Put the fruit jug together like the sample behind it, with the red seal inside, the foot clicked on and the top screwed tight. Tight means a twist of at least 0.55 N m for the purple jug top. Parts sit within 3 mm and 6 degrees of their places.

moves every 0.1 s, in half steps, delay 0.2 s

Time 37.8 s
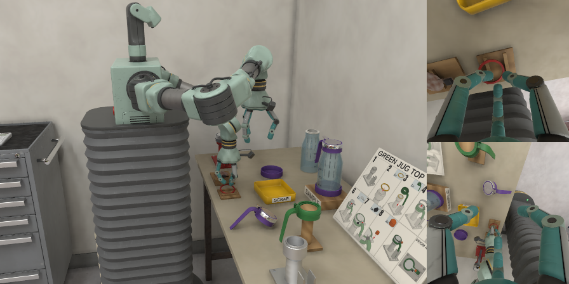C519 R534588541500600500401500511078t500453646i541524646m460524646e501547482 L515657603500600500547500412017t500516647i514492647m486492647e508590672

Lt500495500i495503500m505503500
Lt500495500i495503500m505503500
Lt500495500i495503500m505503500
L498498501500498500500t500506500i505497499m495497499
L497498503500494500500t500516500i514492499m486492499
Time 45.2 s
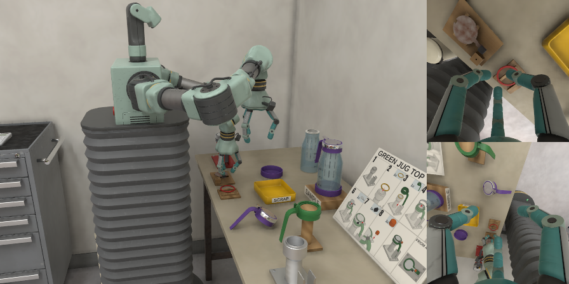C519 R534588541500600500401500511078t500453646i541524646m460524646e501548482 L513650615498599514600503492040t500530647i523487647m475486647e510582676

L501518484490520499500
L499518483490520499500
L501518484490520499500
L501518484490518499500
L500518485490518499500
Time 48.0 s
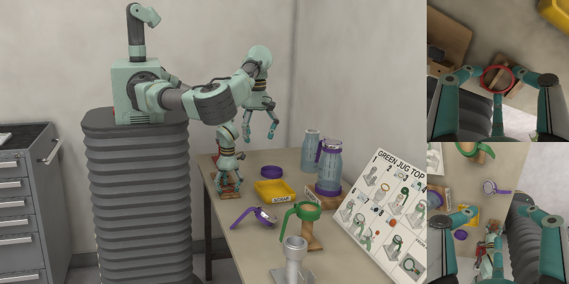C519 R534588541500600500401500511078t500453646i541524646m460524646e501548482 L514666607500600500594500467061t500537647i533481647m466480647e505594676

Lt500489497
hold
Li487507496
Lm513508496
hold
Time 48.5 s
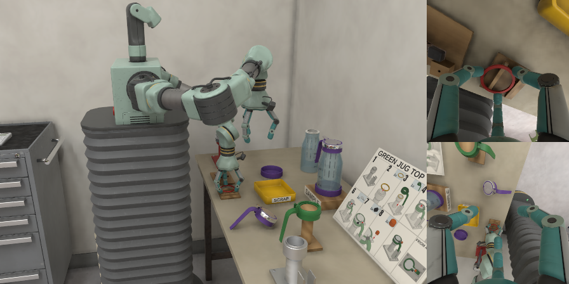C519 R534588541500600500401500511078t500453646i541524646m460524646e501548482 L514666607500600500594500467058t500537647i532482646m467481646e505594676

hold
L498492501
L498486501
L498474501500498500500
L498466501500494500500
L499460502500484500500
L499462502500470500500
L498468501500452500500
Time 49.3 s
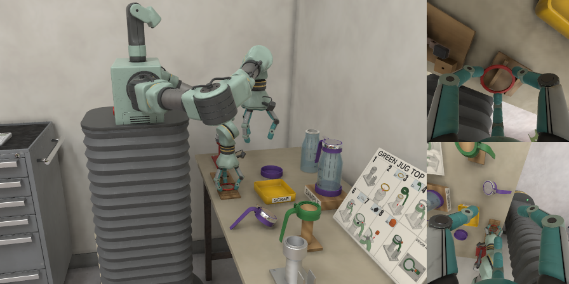C519 R534588541500600500401500511078t500453646i541524646m460524646e501548482 L514663607500600500595500469058t500537647i532482646m467481646e506592676

L498476501500438500500e500500500
L498482501500428500500e500500500
L498486501499422502500e504492499
L498488501500420500500e501498498
L498488501500418500500e501498498
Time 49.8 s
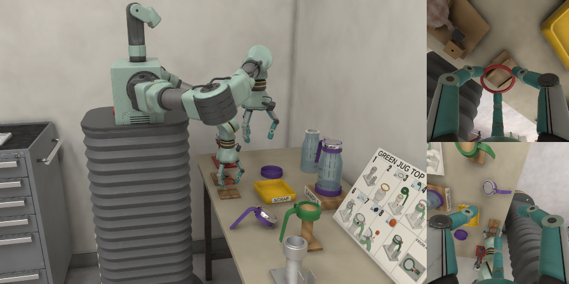C519 R534588541500600500401500511078t500453646i541524646m460524646e501548482 L514658607500600500600500500058t500537647i532482646m467481646e506591676

L498488501500418500500e501500498
L498488501500418500500e502496499
L498490501500418500500e502496499
L498488501500418500500e503494497
L498488501499418502500e502494499
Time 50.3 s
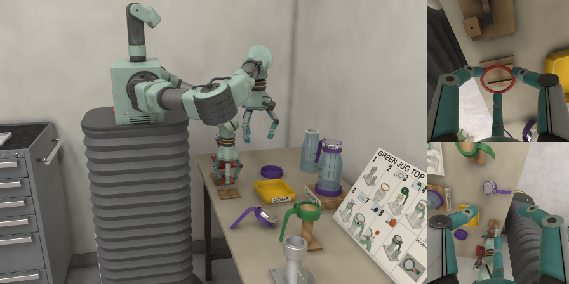C519 R534588541500600500401500511078t500453646i541524646m460524646e501548482 L514656607500600500585500553058t500537647i532482646m467481646e507591677

L498488501499418502500e501500498
L498488501500418500500e502496499
L498490501500418500500m513509496e499504498
L498488501500418500500e496508499
L498488501500420500500
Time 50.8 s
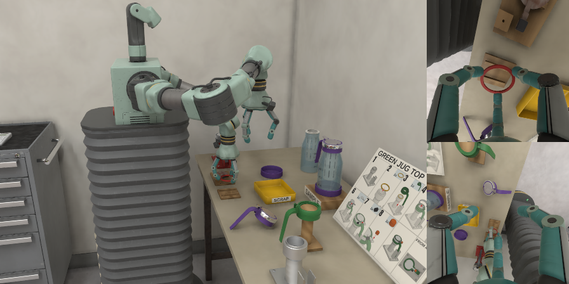C519 R534588541500600500401500511078t500453646i541524646m460524646e501548482 L514654607499600500542500591058t500537647i532482646m467481646e507590677

L499488502500426500500
L498490501502436501500
L498490501500452500500
L498490501500468500500
hold
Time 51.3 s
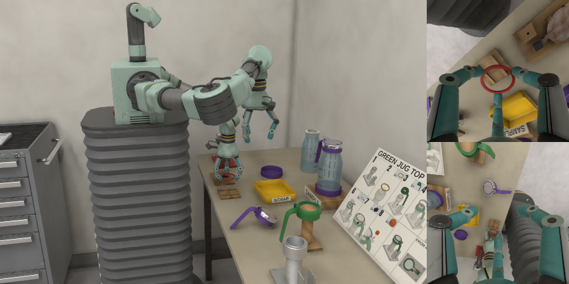C519 R534588541500600500401500511078t500453646i541524646m460524646e501548482 L514652607499600500490500600058t500537647i532482646m467481646e506593677

hold
hold
hold
Li488508497
B500500494
B500499485
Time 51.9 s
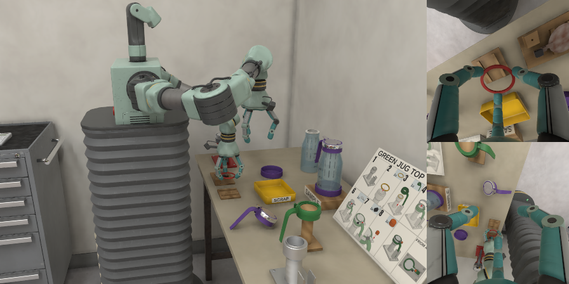C519 R534588541500600500401500511078t500453646i541524646m460524646e501548482 L514651607499600500476500597058t500537647i532482646m467481646e505593677

B501498474
B502498464
B502497454
B501496445
B501496437
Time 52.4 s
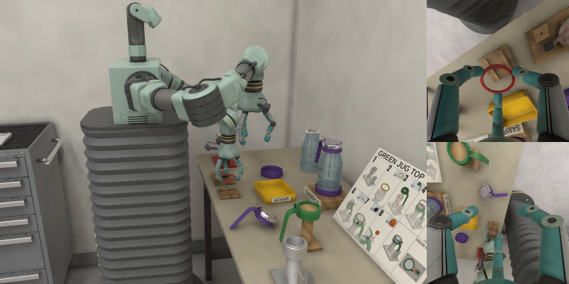C519 R530588532500600500402500518078t500453646i541524646m460524646e492548476 L515651600499600500483500599058t500537647i532482646m467481646e511594670

B502496431
B503496426
B502495422
B502495420
B502495420
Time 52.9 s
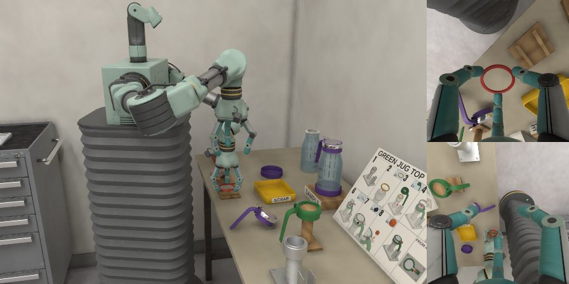C519 R508588505500600500410500543078t500453646i541524646m460524646e453548459 L512651574499600500510500599058t500537647i532482646m467481646e528593639

B502495421
B502495424
B502496428
B502496434
B502496441
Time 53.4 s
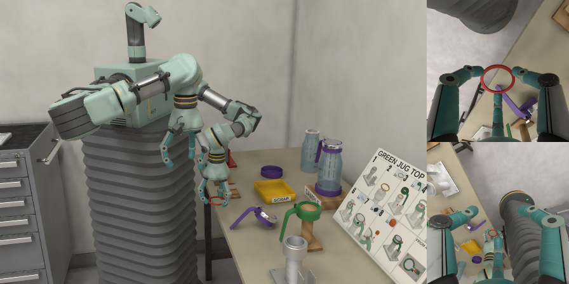C519 R480588483500600500425500566078t500453646i541524646m460524646e419548455 L501651549500600501536500593058t500537647i532482646m467481646e534593611

B502497449
B501498458
B501498468
B501498478
B501499489
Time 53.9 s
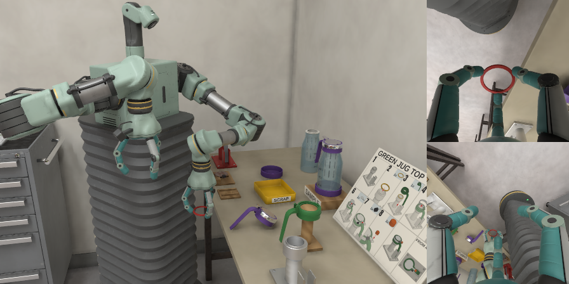C519 R455588473500600500440500580078t500453646i541524646m460524646e389548457 L489651533500600501555500584058t500537647i532482646m467481646e534593587

hold
hold
hold
hold
hold
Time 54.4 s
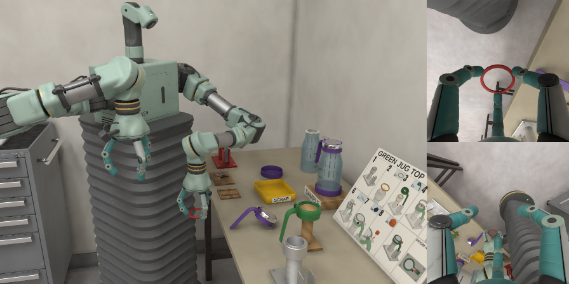C519 R449588471500600500443500582078t500453646i541524646m460524646e383548458 L487651530500600501558500581058t500537647i532482646m467481646e534593582

L509490505500496500500
L524482509500492500500
L549464517500486500500
L572450524500478500500
L594432528500472500500
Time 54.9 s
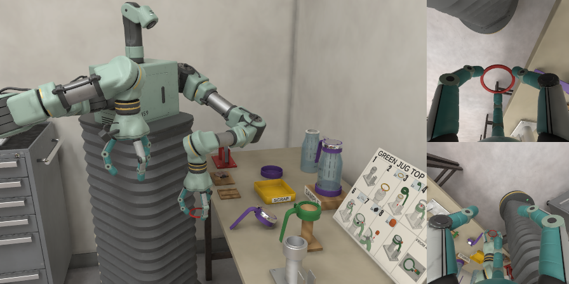C519 R449588471500600500443500582078t500453646i541524646m460524646e383548458 L488650530500600501557500582058t500537647i532482646m467481646e535593582

L607424532500466500500
L615416535500464500500
L619414536500464500500
L621414536501462498500
L620414538501462498500
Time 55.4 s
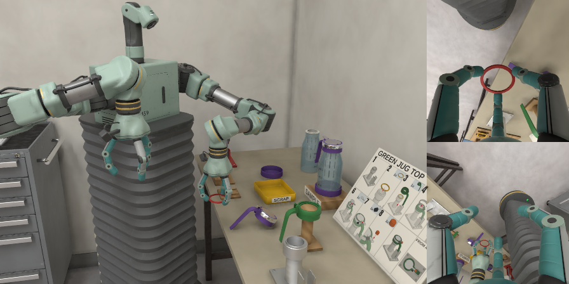C519 R450588471500600500443500582078t500453646i541524646m460524646e383548458 L506638535499600501540500591058t500537647i532482646m467481646e545585593

L620414538500462500500
L620414538500464500500
L621414536500464500500
L620414538501462498500
L617418541501462498500
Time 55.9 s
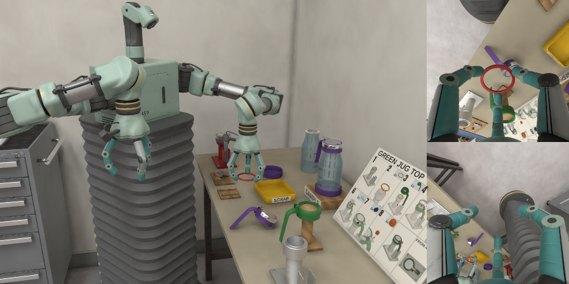C519 R450588471500600500443500582078t500453646i541524646m460524646e383548458 L530622541499600500515500599058t500537647i532482646m467481646e554572607

L613422549500462500500
L604436565500462500500
L596450583498462499500
L583470604501462498500
L574484621501462498500
